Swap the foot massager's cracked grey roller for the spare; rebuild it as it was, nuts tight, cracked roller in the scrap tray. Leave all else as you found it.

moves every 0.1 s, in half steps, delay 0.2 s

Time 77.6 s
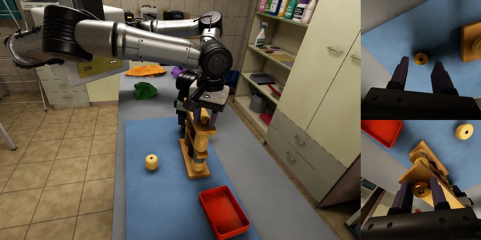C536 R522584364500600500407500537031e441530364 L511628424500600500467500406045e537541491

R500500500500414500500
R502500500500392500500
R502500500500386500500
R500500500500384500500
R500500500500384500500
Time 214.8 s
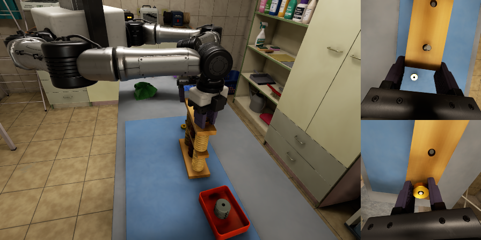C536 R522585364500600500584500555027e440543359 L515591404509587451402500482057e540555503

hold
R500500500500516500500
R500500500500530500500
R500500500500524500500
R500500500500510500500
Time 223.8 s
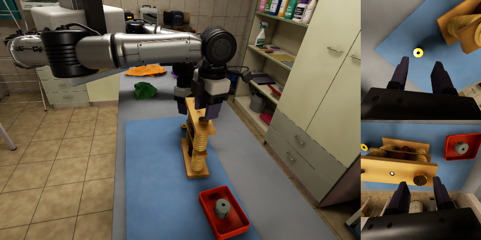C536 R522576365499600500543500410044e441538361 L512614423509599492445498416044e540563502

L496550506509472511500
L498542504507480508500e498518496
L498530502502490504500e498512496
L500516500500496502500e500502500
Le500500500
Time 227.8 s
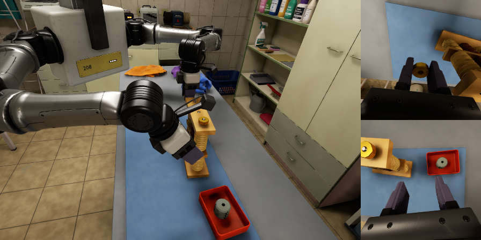C536 R512588338558578525541500409051e405557333 L512593420500600500523500403029e539556497

R500584556517502463500 L508440467500462500500
R500586554515502463500 L509452457500462500500
R500586556516502465500 L512464447500462500500
R502580554516500465500 L516476439500462500500
R501570546514500469500 L517490433500464500500
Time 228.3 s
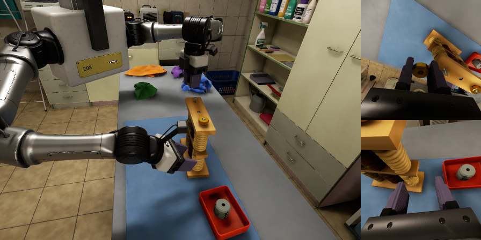C536 R512610352579551533539500408051e394579333 L514577412500600500555500417029e537545490

R500552534510502477500 L517502435500470500500
R514530525505502488500 L513518453498480498500
R531514520502500496500 L506526474498488498500
R543506519 L503520492
R543508519 L502508498
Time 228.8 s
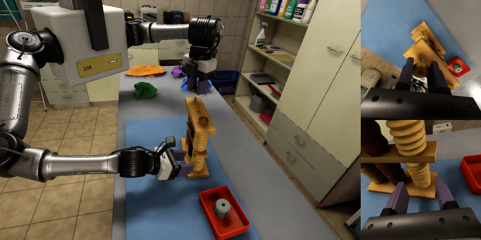C536 R514623362588531536538500407051e391600340 L517577397500600500575500434029e533543476

R537508515
R529504512
R517502507
hold
hold
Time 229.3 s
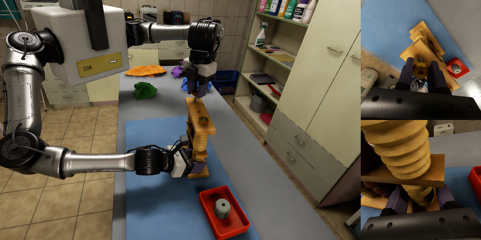C536 R524625366588531536538500408051e401602344 L518579396500600500576500435029e532545476

R498500500500500500460
R500500500500500500460
R500500500500500500460
R500500500500500500460
R500500500500500500490
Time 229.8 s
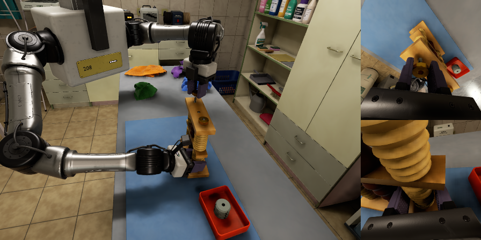C536 R524625366588531536538500408046e402602344 L518579396500600500576500434029e532545476

R500500500500500500490
R500500500500500500490
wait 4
L500504500
L500508500
L500512500
L500512500
L500510500
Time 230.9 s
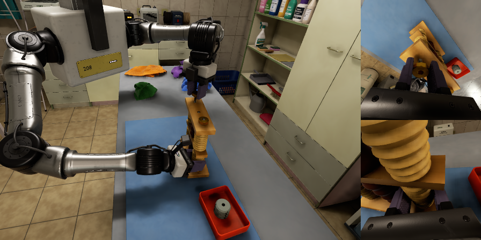C536 R524625366588531536538500408041e402602344 L518580396500600500576500434029e533545476

L500508500
hold
hold
hold
L500504500
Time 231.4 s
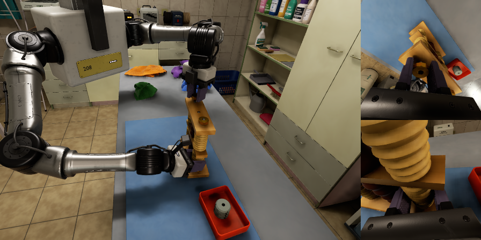C536 R524625366588531536538500408041e402602344 L518582396500600500576500434029e533547476

L500506500
L500508500
L500508500500508500500
L500506500500546500500
L500504500500588500500e500502500
L500504500500612500500
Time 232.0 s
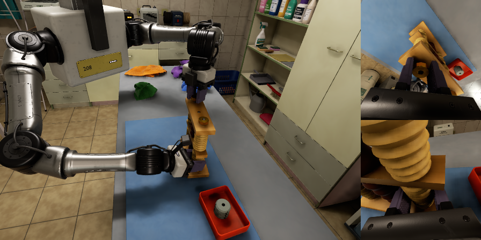C536 R524625366588531536538500408041e402602344 L517583396500600500572500431029e533547476

L500504500500618500500
L500504500500618500500
L500504502500618500500e500502498
L500504502500618500500
L500504502500618500500
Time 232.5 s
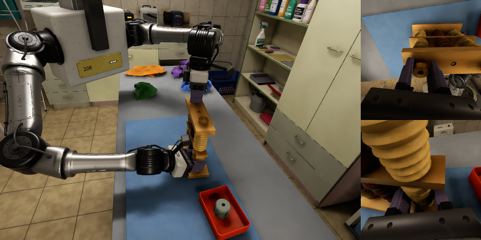C536 R524625366588531536538500408041e402602344 L518584396500600500482500402029e533549475

L500504504500618500500
L500504504500618500500e502506504
L500504504500618500500
L502504504500618500500
L502504504500618500500e500500500
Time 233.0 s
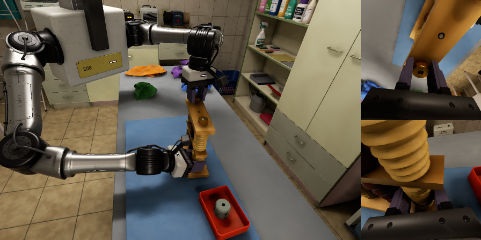C536 R524625366588531536538500408041e402602344 L517584396500600500406500466029e533550475

L502504504500618500500
L502504504500616498500
L502506504500616498500
L502506504500616498500e502506504
L502506504500618498500
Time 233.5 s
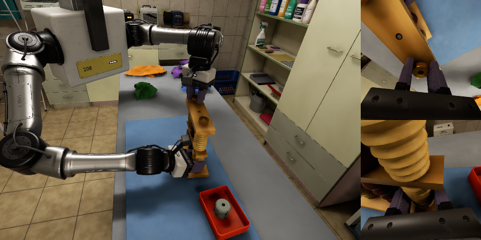C536 R524625366588531536538500408041e402601344 L517584396500600500423500564029e533551475

L504506504500618498500
L504504502500618498500e500502500
L504506502500618498500
L504506502500618498500
L504506500500618498500
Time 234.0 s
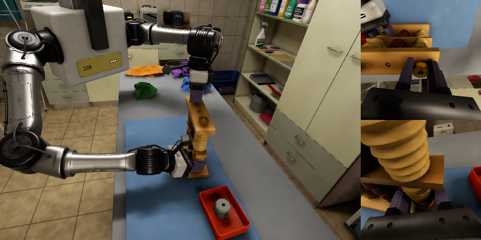C536 R524625366588531536538500408041e402601344 L517584396500600500517500599029e533552475

L504506500500616498500e500500500
L502506500500618498500
L502506498500610500510
L502506498500574500500
L502504498500532500500
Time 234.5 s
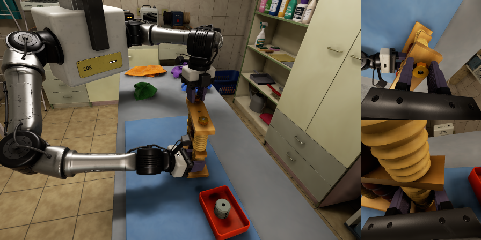C536 R524625366588531536538500408041e402601344 L517584396500600500594500535029e533552475

hold
L500502498500502500500
hold
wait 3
L500500500500456500500
L500500500500412500500e500496500
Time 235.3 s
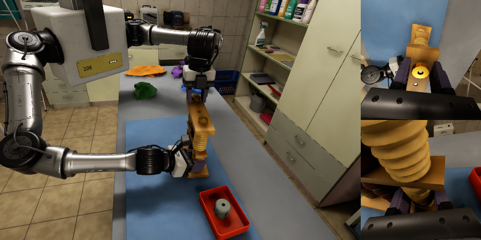C536 R524625366588531536538500408041e402602344 L518584396500600500599500512039e533553475

L500500500500390500500
L500500500500388500500
L500500500500388500500e500494502
L500500500500388500500
L500498500500388500500
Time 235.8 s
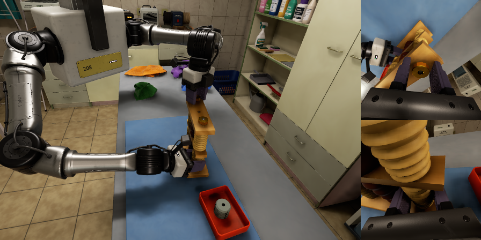C536 R524625366588531536538500408041e402602344 L518584396500600500568500573039e533553475

L500500500500388500500
L500500500500390500500e500494500
L500500500500390500500
L500500500500388500500
L500500500500388500500
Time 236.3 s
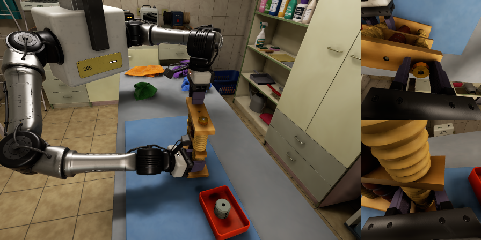C536 R524625366588531536538500408041e402602344 L517584396500600500475500597039e533552475

L500500500500388500500e500494502
L500500500500388500500
L500500500500388500500
L500500500500390500500e500496502
L500500500500390500500
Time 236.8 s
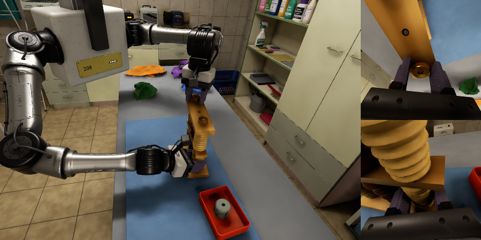C536 R524625366588531536538500408041e402602344 L517584396501600500405501531039e533551475

L502498500500388500500
L500500500500388502500e500494502
L500500500500388502500
L500500500500388500500
L500500500500388500500
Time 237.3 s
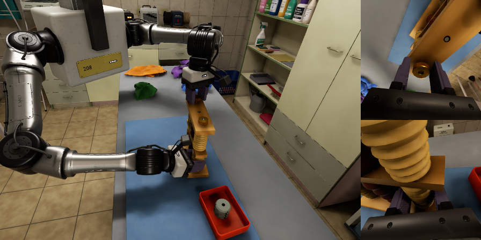C536 R524625366588531536538500408041e402602344 L518584396500600500423500437039e533550475

L500500500500388500500e500492504
L500500500500388500500
L500498500500390500500
L500500500500388500500
L500500500500388500500e500494504
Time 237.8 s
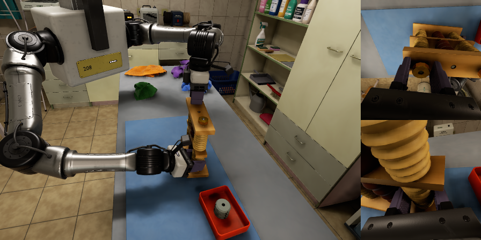C536 R524625366588531536538500408041e402602344 L518584396500600500512500401039e533548476

L500500500500396500461
L500498500500434500500
hold
L500500500500500500500
L500500500500512500500
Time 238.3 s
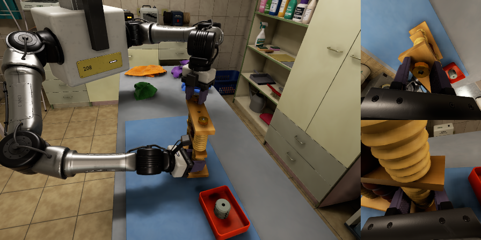C536 R524625366588531536538500408041e402602344 L518584396500600500584500446039e533547476

L500500500500546500500
L500500500500584500500e500500500
L500500500500606500500
L500500500500614500500
L500500500500616500500
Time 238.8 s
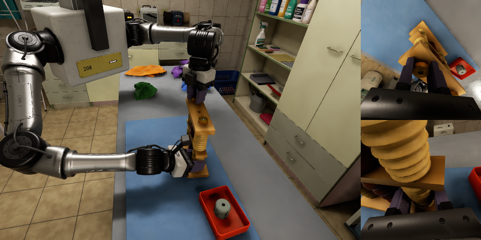C536 R524625366588531536538500408041e402602344 L518584396500600500564500423028e533548476

L500500500500614500500e500502500
L500500500500614500500
L500500500500616500500
L500500500500616500500
L500500502500616500500e500500498
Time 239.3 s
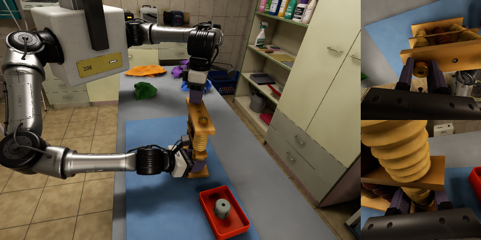C536 R524625366588531536538500408041e402602344 L518584396500600500469500405028e533549476

L500500502500614500500
L500500502500616500500
L500500502500616500500
L500500502500614500500e500500498
L500500502500614500500
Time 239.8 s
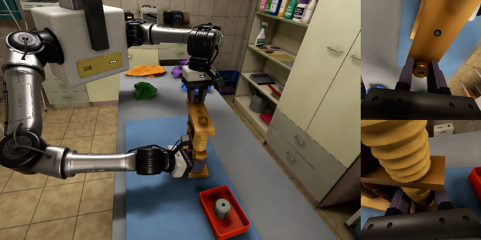C536 R524625366588531536538500408041e402602344 L517584396500600500402500479028e533550475

L500500502500616500500
L500500502500616500500
L502500502500616500500e500500498
L502500502500616500500
L502500502500614500500
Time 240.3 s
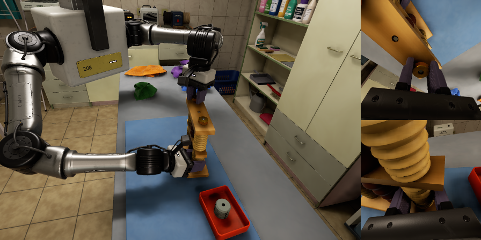C536 R524625366588531536538500408041e402602344 L517584396500600500432500573028e533552475

L500500500500614500500e500500500
L500502500500614500500
L502502500500616500500
L502500500500614500500
L502500500500616500500e500502500
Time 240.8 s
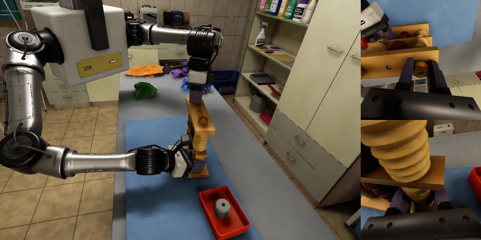C536 R524625366588531536538500408041e402601344 L517584396500600500518500598028e533552475

L500500500500616500500
L500500500500616500500
L500500500500608500510e500496502
L500500500500572500500
L500500500500530500500
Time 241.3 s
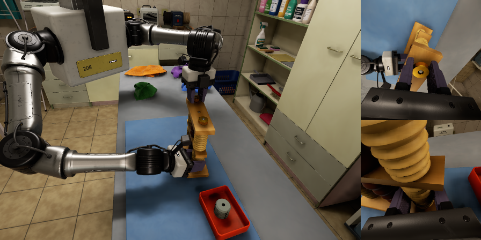C536 R524625366588531536538500408041e402601344 L517584396500600500597500525028e533553475

hold
hold
L500500500500500500500
hold
hold
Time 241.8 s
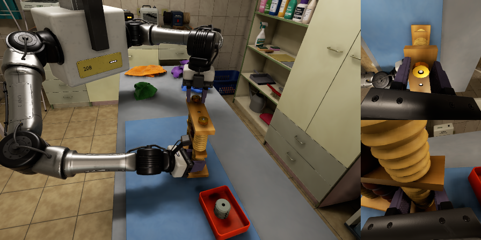C536 R524625366588531536538500408041e402602344 L517584396500600500600500493038e533552475

hold
L500500500500454500500
L500500500500408500500
L500500500500386500500
L500500500500386500500
L500500500500384500500e500492502
L500500500500384500500
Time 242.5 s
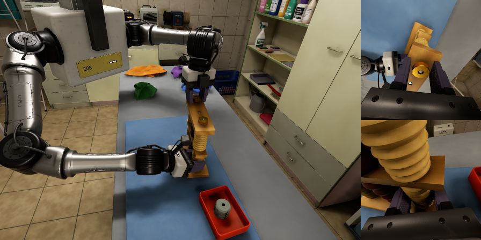C536 R524625366588531536538500408041e402602344 L517584396500600500590500543038e533553475

L502500500500384500500
L502502500500384500500
L500500500500384500500
L500500500500384500500e500494502
L500500500500384500500
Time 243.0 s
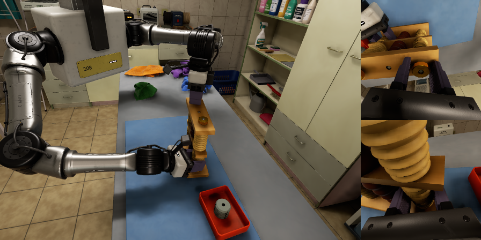C536 R524625366588531536538500408041e402602344 L518584396500600500509500600038e533552475

L500500502500384500500
L500500500500384500500
L500500500500384500500e500492502
L500500500500384500500
L500498500500384500500
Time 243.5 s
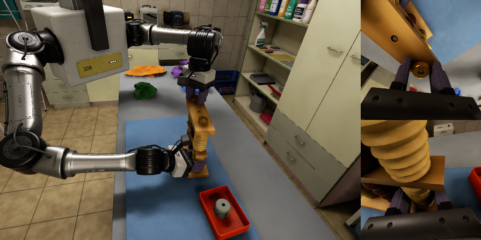C536 R524625366588531536538500408041e402602344 L518584396500600500419500558038e533552475

L500500500500386500500
L500500500500386500500e500494502
L500500500500384500500
L500500500500384500500
L500500500500384500500e500496504
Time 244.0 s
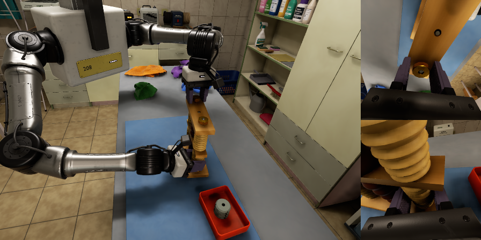C536 R524625366588531536538500408041e402602344 L518584396501600500405501470038e533550475

L500500500500384500500
L500500500500384500500
L500500500500386500500e500494502
L500500500500384500500
L502498500500384500500
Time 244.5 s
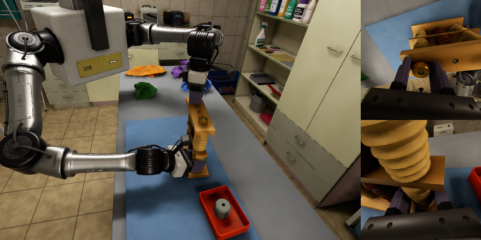C536 R524625366588531536538500408041e402602344 L518584396500600501488501401038e533549475

L500500500500384500500e500494504
L500500500500392500462
L500500500500432500500
hold
L500500500500500500500
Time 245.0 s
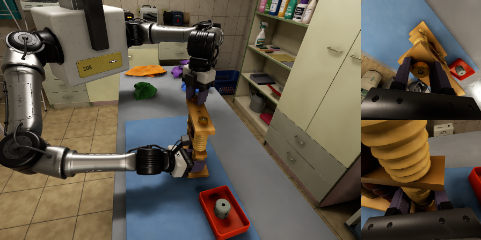C536 R524625366588531536538500408041e402602344 L518584396500600501578500438038e533548476

L500500500500512500500
L502500500500546500500
L502500500500584500500
L502500500498606500500e500500500
L502500500498614500500
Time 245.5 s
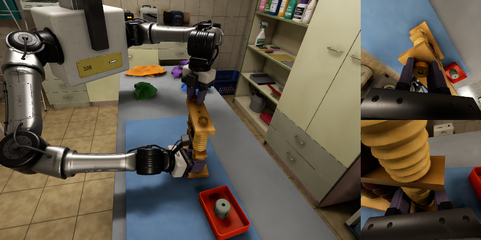C536 R524625366588531536538500408041e402601344 L518584396500600501577500436028e533548476

L502500500500616500500
L500500500500614500500
L500500500500614500500e500502500
L502500500500616500500
L502500500500616500500
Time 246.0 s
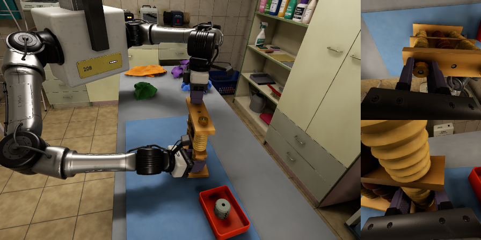C536 R524625366588531536538500408041e402602344 L518584396500600500488501401028e533549475

L502500500500616500500e502506504
L500500500500616500500
L500500500500614500500
L500500500500614500500e500504502
L502500500500616502500
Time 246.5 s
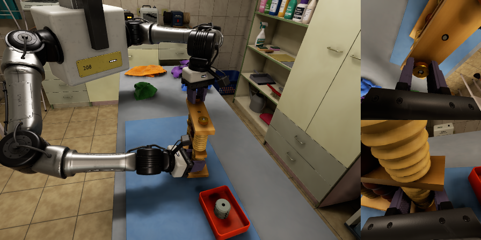C536 R524625366588531536538500408041e402601344 L518584396500600500409501460028e533550475

L502500500500616500500
L500500500500614500500e500502500
L500500500500614500500
L502500500500616500500
L502500500500616500500e500500500
